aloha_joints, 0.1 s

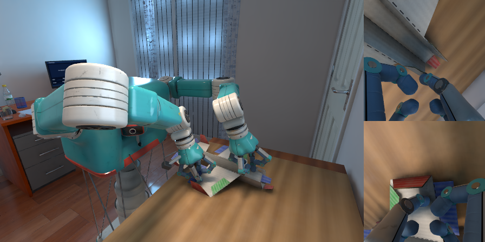R joints 110 40 -98 123 75 -65 1, 405 -58 832, 34 8 -94, -33 94 -4, 5, tips 0 1 122, 19 0 91, 0 19 91, -20 0 91. L joints 98 19 -74 75 70 -93 -24, 552 8 878, 37 16 -92, 10 97 21, 6, tips 0 0 123, 20 0 91, 0 -20 91, -19 0 91. Torso joints 317. Base. Camera 615 -522 1220, -48 81 -34, 87 50 -3
[1.713, 0.338, -1.292, 1.307, 1.224, -1.628, -0.413, 0.05, 0.000, 0.000, 0.123, 0.020, 0.000, 0.091, 0.000, -0.020, 0.091, -0.019, 0.000, 0.091, 1.917, 0.697, -1.707, 2.140, 1.309, -1.137, 0.015, 0.04, 0.000, 0.001, 0.122, 0.019, 0.000, 0.091, 0.000, 0.019, 0.091, -0.020, 0.000, 0.091, 0.317, 0.000, 0.000, 0.000]

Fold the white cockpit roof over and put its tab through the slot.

[1.691, 0.371, -1.289, 1.336, 1.222, -1.607, -0.418, 0.07, 0.000, 0.002, 0.124, 0.020, 0.000, 0.091, 0.000, -0.020, 0.092, -0.019, 0.000, 0.091, 1.906, 0.686, -1.715, 2.131, 1.301, -1.128, 0.016, 0.06, 0.000, -0.001, 0.123, 0.020, 0.000, 0.091, 0.000, 0.020, 0.091, -0.020, 0.000, 0.091, 0.317, 0.000, 0.000, 0.000]
